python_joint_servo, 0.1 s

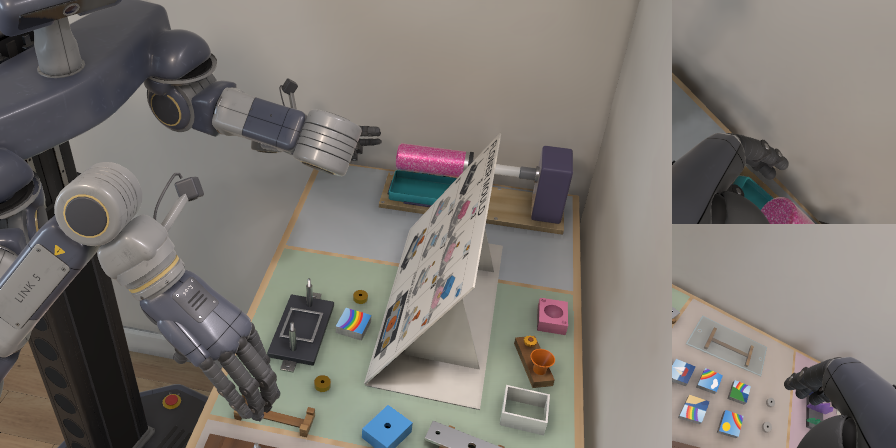R joints 52 94 -42 89 70 -106 27, 514 -294 348, 0 0 -100, 100 0 0, 96, tips 15 -12 123, 21 106 124, 4 106 125, -13 107 122, -28 104 102. L joints -1 88 133 132 17 -78 9, 317 522 147, 91 41 5, 28 -71 65, 88, tips 15 5 125, 24 -99 126, 6 -98 126, -10 -40 65, -21 -39 59. Torso joints 561. Base. Camera 874 -720 1001, -36 69 -63, 89 47 0
right.servo_j([0.904, 1.632, -0.737, 1.545, 1.222, -1.854, 0.466])
right.gripper.move(0.096)
right.move_thumb(0.015, -0.012, 0.123)
right.move_index(0.021, 0.106, 0.124)
right.move_middle(0.004, 0.106, 0.125)
right.move_ring(-0.013, 0.107, 0.122)
right.move_little(-0.028, 0.104, 0.102)
left.servo_j([-0.014, 1.537, 2.320, 2.299, 0.291, -1.357, 0.160])
left.gripper.move(0.088)
left.move_thumb(0.015, 0.005, 0.125)
left.move_index(0.024, -0.099, 0.126)
left.move_middle(0.006, -0.098, 0.126)
left.move_ring(-0.010, -0.040, 0.065)
left.move_little(-0.021, -0.039, 0.059)
torso.move(0.561)
base.move(0.000, 0.000, 0.000)

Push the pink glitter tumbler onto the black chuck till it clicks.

right.servo_j([0.904, 1.633, -0.737, 1.545, 1.222, -1.855, 0.467])
left.servo_j([-0.035, 1.579, 2.303, 2.336, 0.288, -1.324, 0.168])
left.gripper.move(0.089)
left.move_middle(0.006, -0.099, 0.126)
